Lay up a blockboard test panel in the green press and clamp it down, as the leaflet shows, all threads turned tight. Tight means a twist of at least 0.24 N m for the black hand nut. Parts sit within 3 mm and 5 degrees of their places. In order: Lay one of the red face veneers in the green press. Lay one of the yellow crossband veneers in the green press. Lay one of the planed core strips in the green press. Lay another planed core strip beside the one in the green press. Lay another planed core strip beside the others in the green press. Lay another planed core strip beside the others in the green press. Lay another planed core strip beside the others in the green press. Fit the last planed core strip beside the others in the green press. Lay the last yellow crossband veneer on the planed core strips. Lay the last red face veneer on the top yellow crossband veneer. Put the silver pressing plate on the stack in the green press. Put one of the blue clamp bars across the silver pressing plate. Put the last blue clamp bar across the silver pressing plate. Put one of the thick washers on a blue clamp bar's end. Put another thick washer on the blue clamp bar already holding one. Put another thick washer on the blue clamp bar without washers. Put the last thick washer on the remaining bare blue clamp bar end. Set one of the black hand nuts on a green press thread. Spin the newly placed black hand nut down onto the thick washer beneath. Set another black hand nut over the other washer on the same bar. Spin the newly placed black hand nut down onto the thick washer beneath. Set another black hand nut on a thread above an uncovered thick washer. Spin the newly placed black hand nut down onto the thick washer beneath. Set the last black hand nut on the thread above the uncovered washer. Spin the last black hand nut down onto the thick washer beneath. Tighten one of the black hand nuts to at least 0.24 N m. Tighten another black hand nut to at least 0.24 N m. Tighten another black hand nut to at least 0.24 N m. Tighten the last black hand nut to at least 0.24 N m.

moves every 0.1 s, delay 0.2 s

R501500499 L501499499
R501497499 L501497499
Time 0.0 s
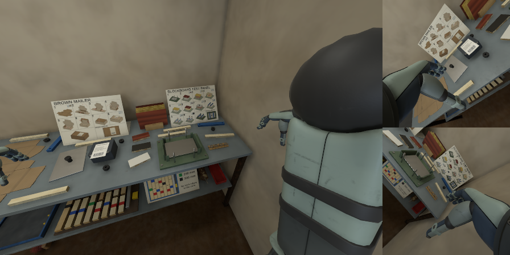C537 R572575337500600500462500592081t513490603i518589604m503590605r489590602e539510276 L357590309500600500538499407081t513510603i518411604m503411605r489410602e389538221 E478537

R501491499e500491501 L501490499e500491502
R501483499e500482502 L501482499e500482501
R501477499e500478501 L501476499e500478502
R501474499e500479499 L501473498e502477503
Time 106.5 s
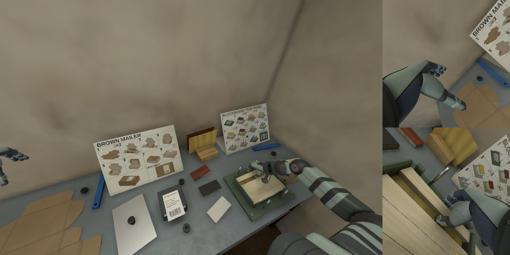C537 R591667354500600500460500591026t513520604i520559605m506559606r491536547e616599269 L357590309500600499538499407081t513510603i518411604m503411605r489410602e389538221 E478537

R499498500496500498500r501498505
R498497501489500495500r500499504e498464530
R497497502485500494500r500500503
R502495501486501494500
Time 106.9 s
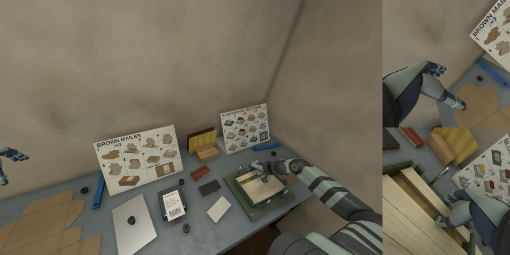C537 R591667355501600497460503591031t513518604i520561605m506562606r492534552e616598271 L357589309500600499538499407081t513510603i518411604m503411605r489410602e388538222 E478537

R505494500487501493500
R500496499485500493500r500500501
R497497500485500494500
R499498497491500497500
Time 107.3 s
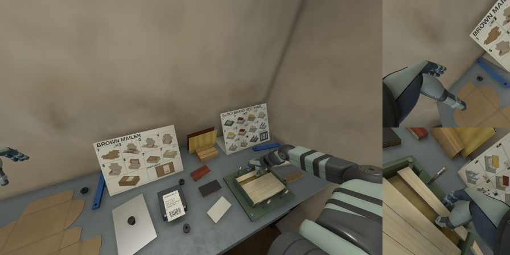C537 R591665355511597476462526589031t513517604i520561605m506562606r492534554e610572290 L357590309500600499538499407081t513510603i518411604m503411605r489410602e389538221 E478537

R502499492497500499500
R505499489
R505498489
R504499489
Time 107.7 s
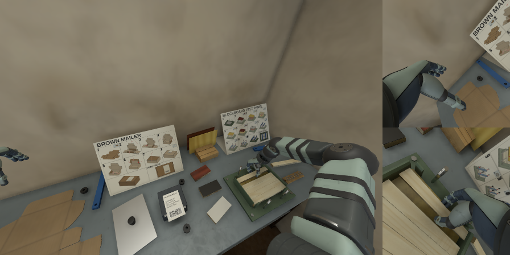C537 R591665353516591462463541584031t513517604i520561605m506562606r492534555e602566298 L358590309500600499538499407081t513510603i518411604m503411605r489410602e389538221 E478537

R503499490
R500498496
R498497501m499499499
hold
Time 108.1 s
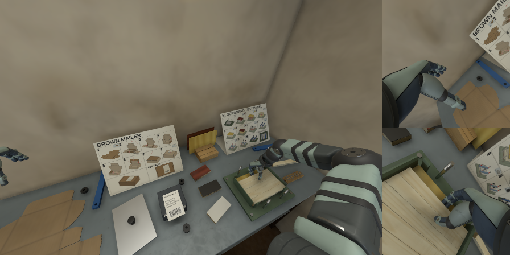C537 R593665350516591463463541584032t513517604i520562605m506562606r492534555e605567295 L357590309500600499538499407081t513510603i518411604m503411605r489410602e388538221 E478537

hold
hold
R501487499
R502475499502501501500t500499500i500501500m500502500
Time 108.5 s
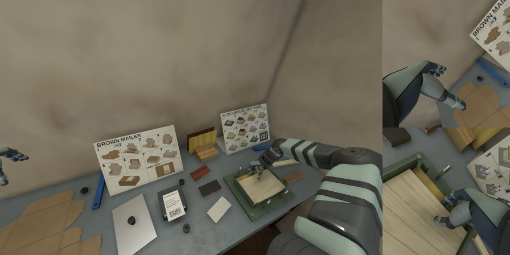C537 R592664350516591462463541584031t513517604i520561605m505561605r492534555e605566295 L358590309500600499538499407081t513510603i518411604m503411605r489410602e389538221 E478537

R506468502505503502500e514503482
R510466504507504503500e518518478
R517467509509505503500e518538478
R526473516511506504500e510547485
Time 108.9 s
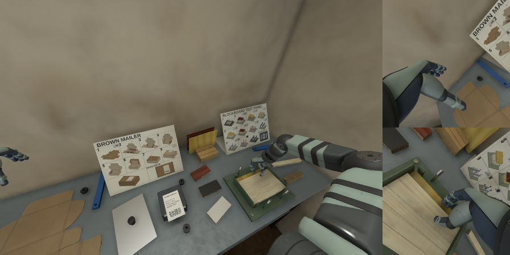C537 R594656351514593465465537586033t513517604i520562605m505562605r492534555e609566290 L358590309500600499538499407081t513510603i518411604m503411605r489410602e389538221 E478537

R534483520513507505500e505534491
R539495521513507504500e502514493
R536507519513507502500e503505495
R525518515512506502500e502507494
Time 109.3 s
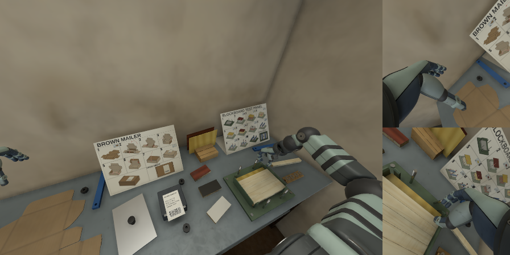C537 R604644359505598480471520594034t513517604i520562605m505563605r492534555e614583282 L357590309500600499538499407081t513510603i518411604m503411605r489410602e388538221 E478537

R515525509509504502500e501506496
R506521504506503501500e501502496
R502514500504502500500e502503498
R500507499e500504497
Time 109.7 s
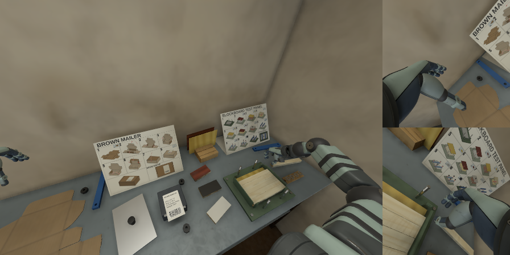C537 R616652367500600496479504598034t513517604i520562605m505563605r492534555e615586280 L357590309500600499538499407081t513510603i518411604m503411605r489410602e388538221 E478537

R499503499
hold
hold
hold
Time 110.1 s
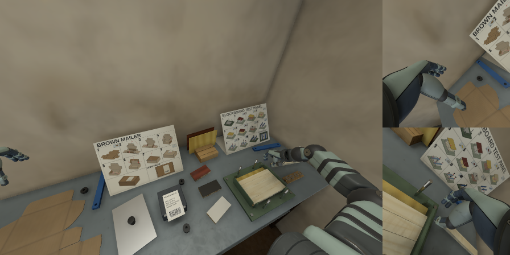C537 R617657367500600499481500598034t513517604i520562605m505563605r492534555e615587279 L357590309500600499538499407081t513510603i518411604m503411605r489410602e388538221 E478537

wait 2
B500495500
B499485500
B498472500
B498461500
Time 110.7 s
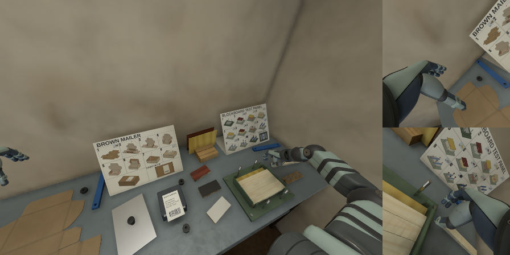C537 R617656368500600500481500598034t513517604i520562605m505563605r492534555e616587279 L358590309501600500538499407081t513510603i518411604m503411605r489410602e389538222 E478537

B498453500
B498449500
B497447500
R498498498 B497449500
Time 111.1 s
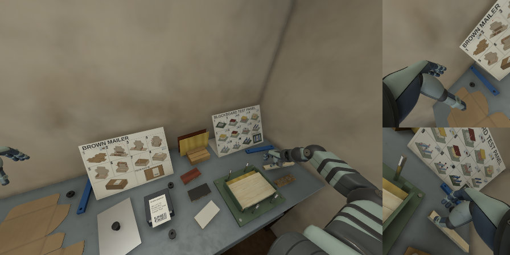C537 R617657367500600500481500598034t513517604i520562605m505563605r492534555e613587279 L358589309500600500537499407081t513510603i518411604m503411605r489410602e386538220 E478537

B498454500
B498462500
B498472500
B499483500
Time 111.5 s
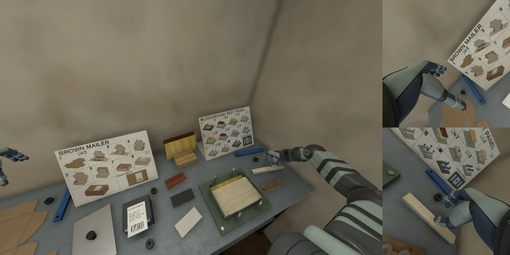C537 R616657367499600500481500598034t513517604i520562605m505563605r492534555e612587278 L357589309500600499538499407081t513510603i518411604m503411605r489410602e385538220 E478537

hold
hold
hold
hold
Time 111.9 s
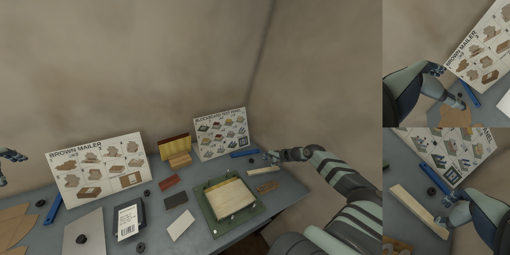C537 R616657367500600499481500598034t513517604i520562605m505563605r492534555e614587279 L356590309500600499538499407081t513510603i518411604m503411605r489410602e387539221 E478537

hold
hold
hold
hold
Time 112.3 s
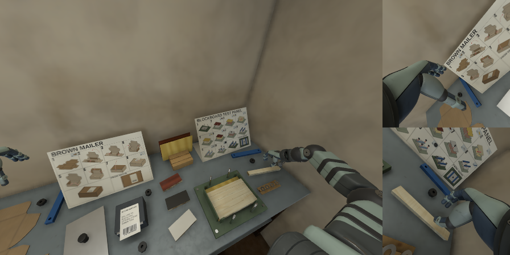C537 R617657367500600500481500598034t513517604i520562605m505563605r492534555e615587279 L358590309500600499538499407081t513510603i518411604m503411605r489410602e389538221 E478537

hold
hold
R500507497
R501516497e499492505
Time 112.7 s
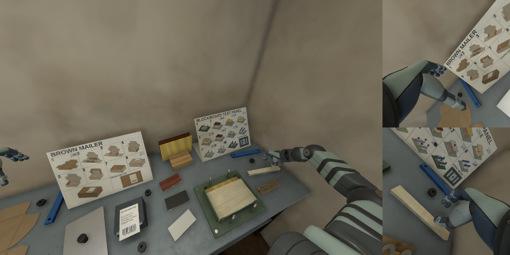C537 R617657367500600500481500598034t513517604i520562605m505563605r492534555e615587279 L357590309500600499538499407081t513510603i518411604m503411605r489410602e389538221 E478537

R500516498
R499512498
R499506498
R500502497
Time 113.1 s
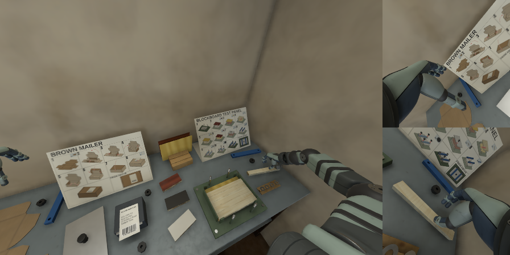C537 R617663367500600500481500598034t513517604i520562605m505563605r492534555e614585281 L357590309500600499538499407081t513510603i518411604m503411605r489410602e388538221 E478537

R500500497 L500499498
hold
hold
hold
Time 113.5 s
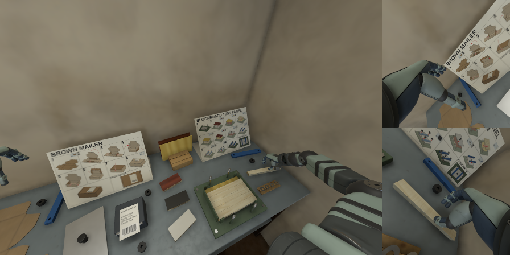C537 R617664367500600500481500598034t513517604i520562605m505563605r492534555e614583282 L358590309500600499538499407081t513510603i518411604m503411605r489410602e389538221 E478537

R500508498500500499500
R500518497
R497520496
R498519497
R499512498
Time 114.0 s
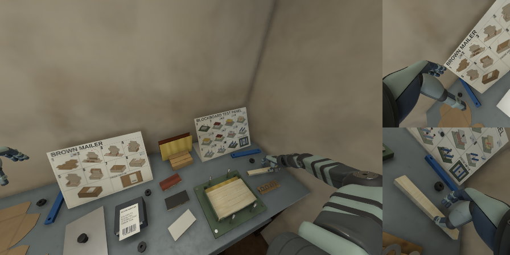C537 R617669367501600500481500598034t513517604i520562605m505563605r492534555e612578287 L357589309500600499538499407081t513510603i518411604m503411605r489410602e388538221 E478537

R499505498
hold
hold
Rt500503500i500496500m500497500
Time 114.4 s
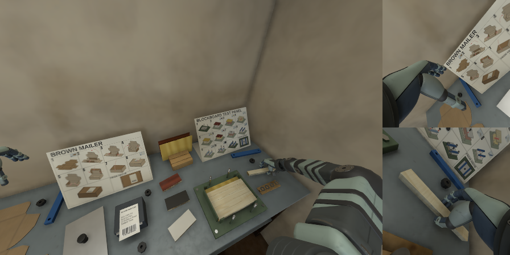C537 R617675366500600500481500598034t513517604i520562605m505563605r492534555e609579291 L358589309500600499538499407081t513510603i518411604m503411605r489410602e388538221 E478537

Rt500507500i500493500m500493500
Rt500510500i500490500m500490500
Rt500509500i500495500m500491500
Rt500499500i499499500m501500500
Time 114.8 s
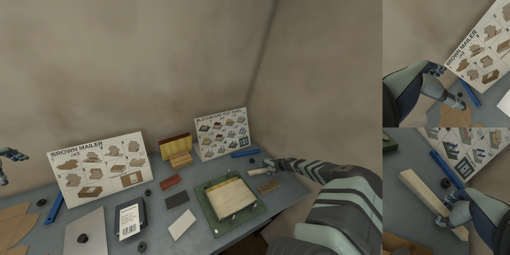C537 R617675366500600500481500598030t513518604i520560605m505561605r492534555e609579291 L358590309500600499538499407081t513510603i518411604m503411605r489410602e389538221 E478537

Rt500507498i499496499m500498499r500500499
Rt501516495i498492497m500494497r500500497
Rt502521493i499489496m499491496
hold
Rt502520493i499488497m500490496r500500498
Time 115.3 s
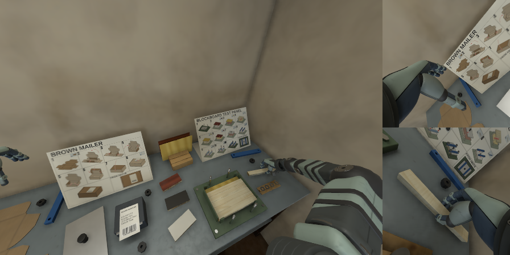C537 R617675366500600500481500598021t513522604i520556606m505556605r492534554e609579291 L358590309500600499538499407081t513510603i518411604m503411605r489410602e389538221 E478537

Rr500500498
Rr500500498
hold
Rr500500498
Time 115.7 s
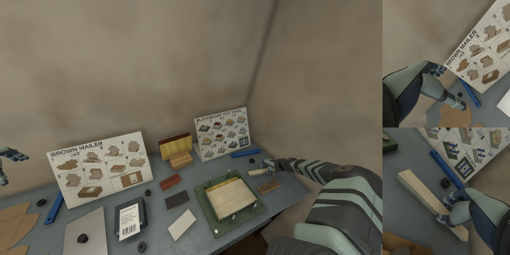C537 R617675366500600500481500598020t513523604i521555606m506555605r492534551e609579291 L358590309500600499538499407081t513510603i518411604m503411605r489410602e389538221 E478537

hold
R499498499
Rr500501499
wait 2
R501486499t503520493r500501499
R501473499e515503475
R497467498501499500500e518519467
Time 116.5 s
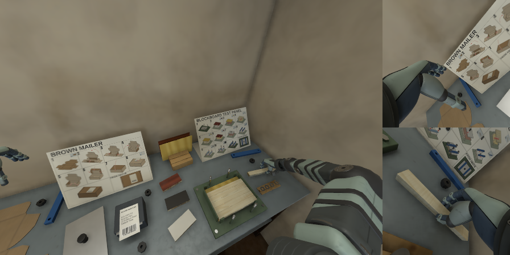C537 R617675366500600500481500598020t513523604i521555606m506555605r492535548e609579291 L358590309500600499538499407081t513510603i518411604m503411605r489410602e389538221 E478537

R493466496
R491465494500498500500
R483464492499497500500
R473465489499497500500
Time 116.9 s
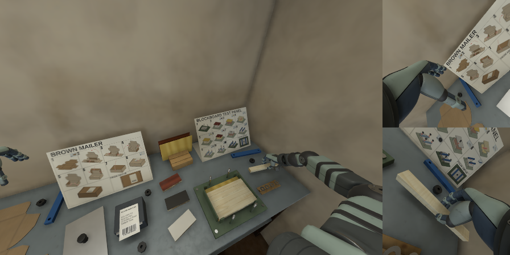C537 R616662367500600501480499598020t513523604i521555606m506555605r492536547e615586279 L358589309500600499538499407081t513510603i518411604m503411605r489410602e388538221 E478537

R463473485499497500500
R456482481
R452489480500497500500
R450493480500496500500e499508497
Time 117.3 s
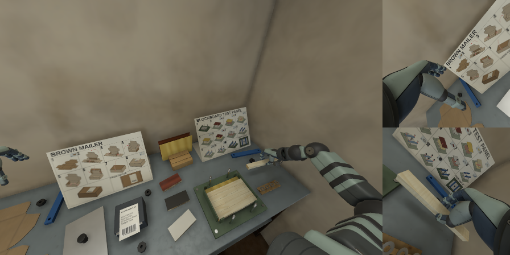C537 R605648362500600500476500597020t513523604i521555606m506555605r492536547e617591272 L357590309500600499538499407081t513510603i518411604m503411605r489410602e389538221 E478537

R450495480499497500500
R450496481499497500500
R450496480499497500500
R451496480500497501500
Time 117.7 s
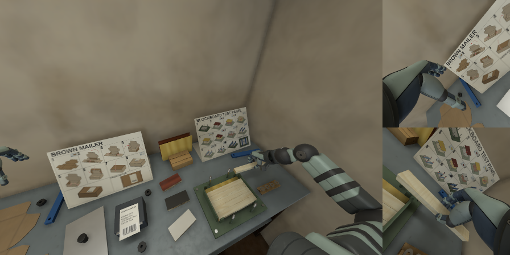C537 R583645354501600500472500596020t513523604i521555606m506555605r492536547e617595270 L358590309500600499538499407081t513510603i518411604m503411605r489410602e389538222 E478537

R451497480500497501500
R452499481500497500500
R458505483
R467512487500498500500
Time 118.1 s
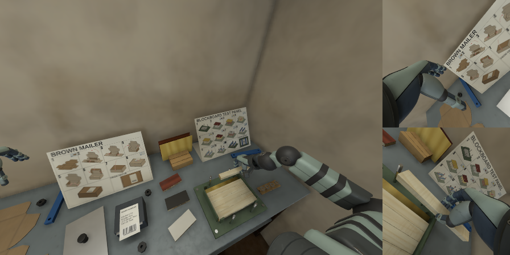C537 R561643346501600500467500594020t513523604i521555606m506555605r492536547e617589276 L358590309500600499538499407081t513510603i518411604m503411605r489410602e389538221 E478537

R481512491
R493509495
R499505498
R501502499
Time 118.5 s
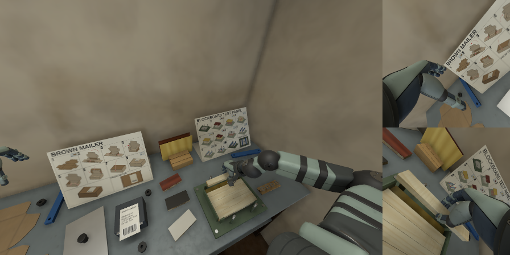C537 R546647340501600501464500593020t513523604i521555606m506555605r492536547e613577286 L358590309500600499538499407081t513510603i518411604m503411605r489410602e389538221 E478537

hold
R500500499
hold
hold
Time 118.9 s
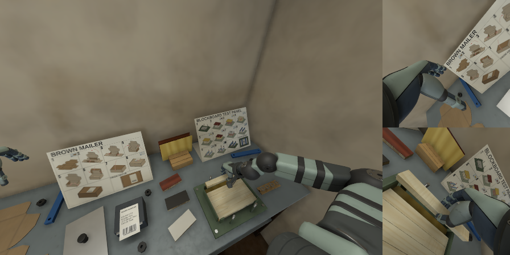C537 R545649340501600501464500593020t513523604i521555606m506555605r492536547e612577287 L358590309500600499538499407081t513510603i518411604m503411605r489410602e389538221 E478537

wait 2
R501499499
hold
R501500499
hold
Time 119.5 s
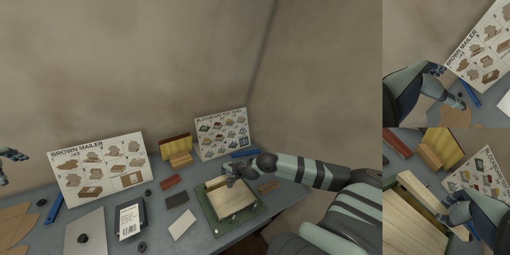C537 R546649340501600501464500593020t513523604i521555606m506555605r492536547e612577287 L358590309500600499538499407081t513510603i518411604m503411605r489410602e389538221 E478537

hold
hold
Rt504520493m498490497r500501499
hold
hold
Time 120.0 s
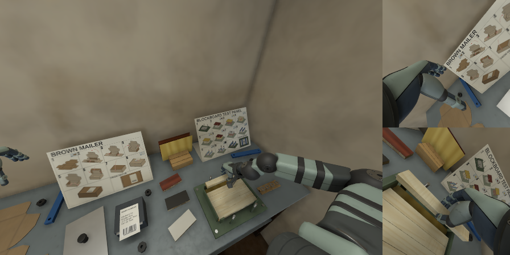C537 R546649340501600501464500593020t513523604i521555606m506555605r492536547e612577286 L358590309500600499538499407081t513510603i518411604m503411605r489410602e389538221 E478537

hold
Rt501521493i498488496m500492497
R500504499499499501500
R498515500499498502500
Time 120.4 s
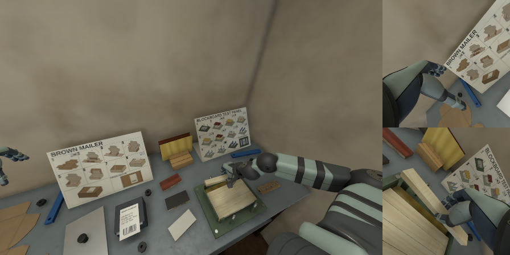C537 R546649340501600501464500593019t515523604i521555606m504554605r492537546e612577286 L358590309500600499538499407081t513510603i518411604m503411605r489410602e389538221 E478537

R498522501499498502500
R499521502499498502500
R500518501
R501514499e494495508
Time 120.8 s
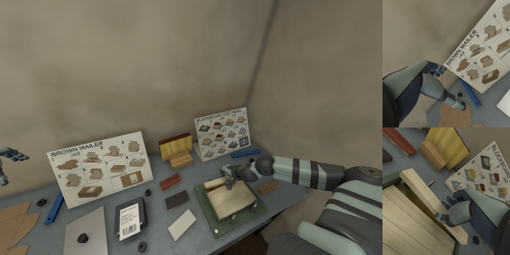C537 R545657341499600498462501592019t515523604i520555606m504554605r492537546e611576288 L358590309500600499538499407081t513510603i518411604m503411605r489410602e389538221 E478537

R501510498t500512497i499494498m500496498
Rt500501500i500499500m500499500
Rt500499500i500501500m500501500
hold
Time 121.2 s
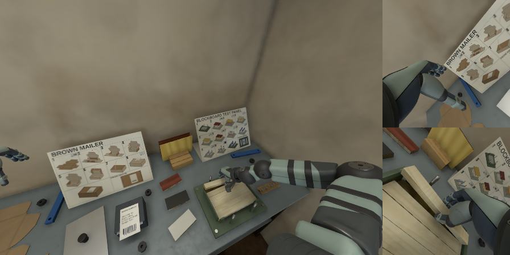C537 R545662342497600499461500592020t515523604i520555605m504555605r492537546e609575292 L358590309500600500538500407081t513510603i518411604m503411605r489410602e389538222 E478537

Rt500500499i500501500m500501500
Rt500499500i500501500m500501500
Rt500496500i500505500m500505500
Rt499496500i500505500r500499504
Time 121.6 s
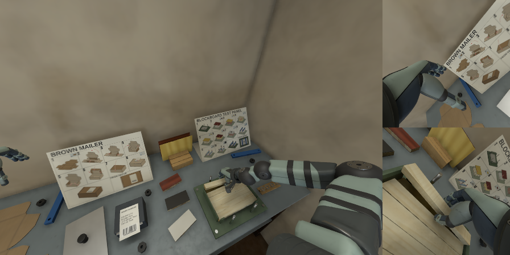C537 R545662341498600498461501592024t515520604i520557606m504556605r492537546e609575291 L358590309500600499538499407081t513510603i518411604m503411605r489410602e389538221 E478537

Rt499498500i500503500m501504500
Rt499500500r500499504
R500499499t499500500i500501500m501502500r500499504
R500497499r500499504
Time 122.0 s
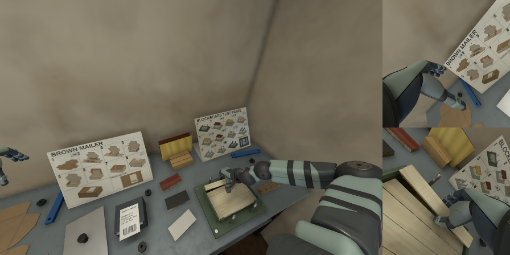C537 R545662341498600498461501592032t514517604i520561606m505561605r492536550e609575291 L358590309500600499538499407081t513510603i518411604m503411605r489410602e389538221 E478537

R500496499r500499504
hold
hold
hold
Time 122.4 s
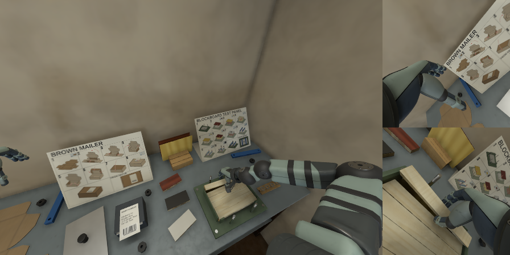C537 R545662341498600498461501592033t513517604i520562606m505562605r492534555e609575291 L358590309500600499538499407081t513510603i518411604m503411605r489410602e389538221 E478537

hold
R501489499
R501481497
R503486491
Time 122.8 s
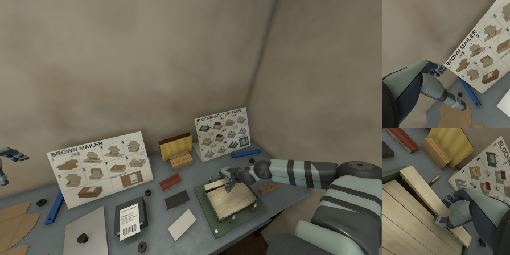C537 R545661341498600498461501592033t513517604i520562606m505563605r492534555e609575291 L358590309500600499538499407081t513510603i518411604m503411605r489410602e389538221 E478537

R505495486
R505501486
R504503489
R502505494
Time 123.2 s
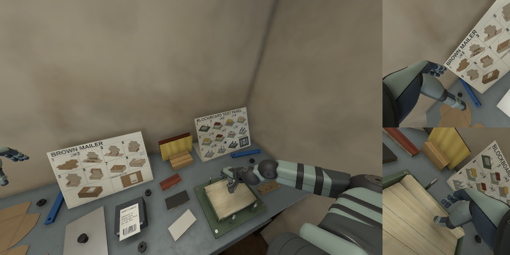C537 R546656337498600499461500592033t513517604i520562606m505563605r492534555e613580285 L358590309500600499538499407081t513510603i518411604m503411605r489410602e389538221 E478537

R501507498
R501508499
R501507499
R501507499
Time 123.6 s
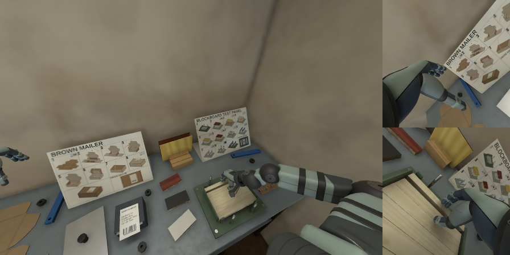C537 R547659335498600498461501592033t513517604i520562606m505563605r492534555e615583282 L358590309500600499538499407081t513510603i518411604m503411605r489410602e389538221 E478537

R501505499
R501499498
R501493498i499500500
R500488499
